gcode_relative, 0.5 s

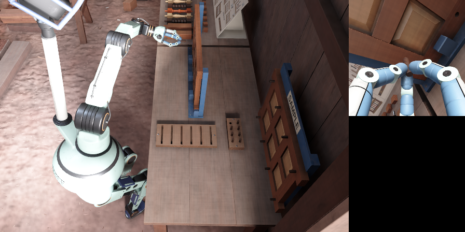R 651 245 132, 66 -71 -26, -16 21 -96, 3, tips 0 -8 145, 11 6 145, -8 5 145. Base. Camera -251 -807 1289, 37 45 -81, 77 -64 0

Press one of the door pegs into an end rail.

G91 G1 X23.5 Y-6.3 Z-77.7 A-3.8 B-1.1 C4.3 S8.0
